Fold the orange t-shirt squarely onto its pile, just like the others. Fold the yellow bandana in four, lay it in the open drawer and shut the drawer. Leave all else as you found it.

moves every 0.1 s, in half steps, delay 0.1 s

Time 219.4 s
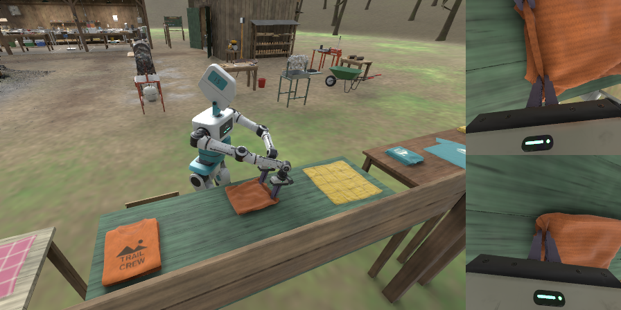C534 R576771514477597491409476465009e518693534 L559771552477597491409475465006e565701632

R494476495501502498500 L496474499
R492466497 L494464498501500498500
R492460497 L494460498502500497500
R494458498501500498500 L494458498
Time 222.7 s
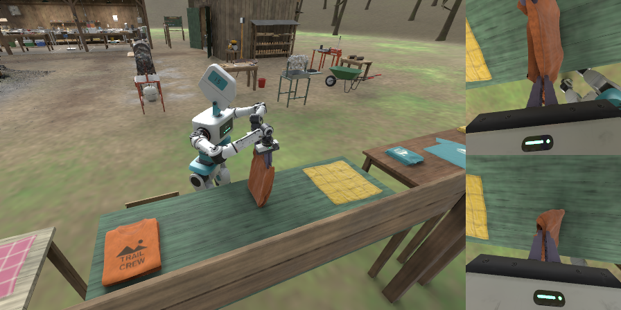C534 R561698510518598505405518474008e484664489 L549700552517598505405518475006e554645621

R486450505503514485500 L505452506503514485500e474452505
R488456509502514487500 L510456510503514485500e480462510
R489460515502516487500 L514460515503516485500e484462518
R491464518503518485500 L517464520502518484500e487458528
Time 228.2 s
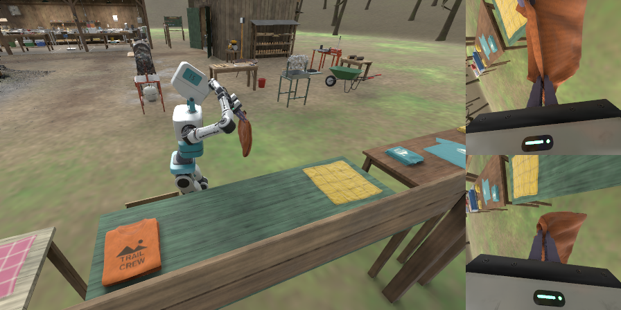C534 R527674619566574511427567488007e491643539 L521676660566574511427567489006e454633725

B454500500
B448500500
B443500500
B439500500
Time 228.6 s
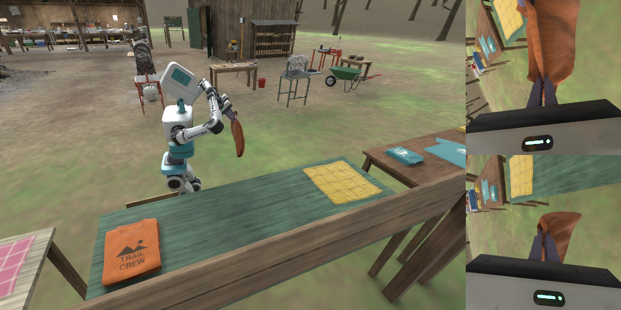C534 R506674615566574511427567488007e468643535 L500676657566574511427567489006e431633721

B435500500
B433500499
B432500499
B433500500
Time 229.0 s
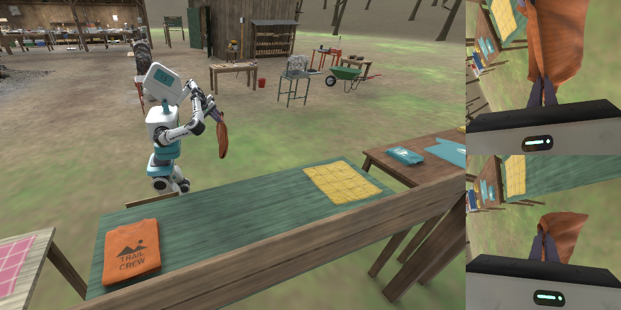C534 R477674610566574511427567488007e439643531 L471676652566574511427567489006e402633716

B434500500
B437500500
B441500500
B446500500
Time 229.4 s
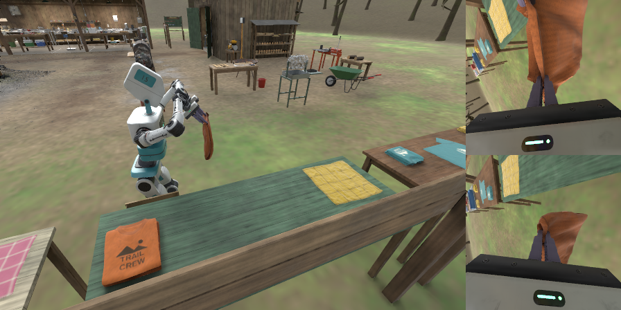C534 R448674606566574511427567488007e411643526 L442676647566574511427567489006e374633712

B451500499
B458500499
B465500500
B474500500
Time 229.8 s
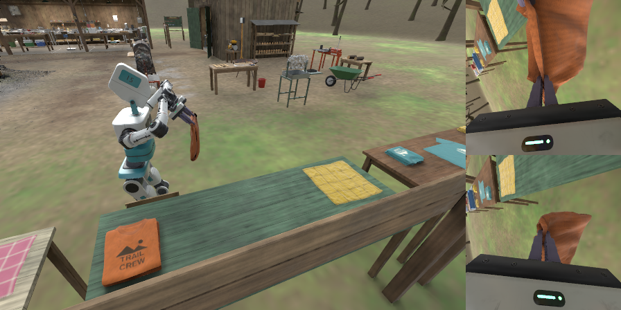C534 R428674602566574511427567488007e392643523 L421676644566574511427567489006e355633709

B483500500
B491500500
B498500498
B501500493
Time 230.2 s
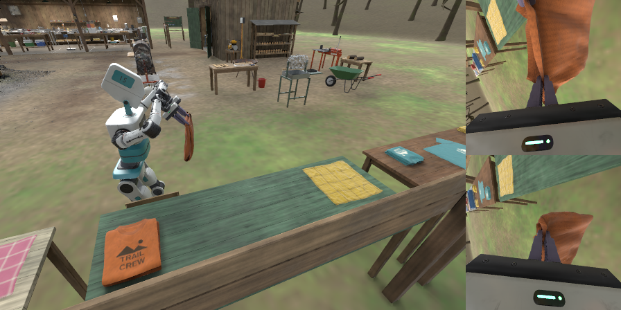C534 R421674601566574511427567488007e387643522 L415676643566574511427567489006e350633708

B500500485
B499500477
R497498498 B500500470
B500500463
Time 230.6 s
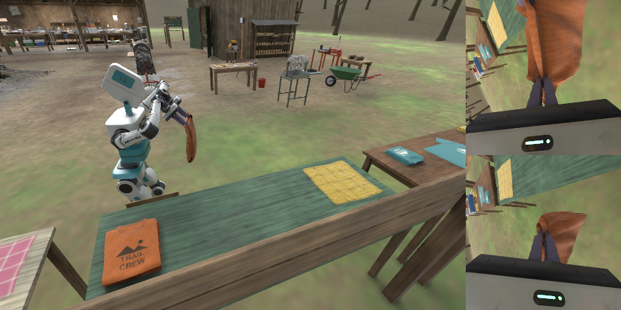C534 R421674595567574507426567492007e381643516 L417676637567574507426567493006e357633704

R501500498 B500500457
B500500451
B500500445
L500500497 B499500439
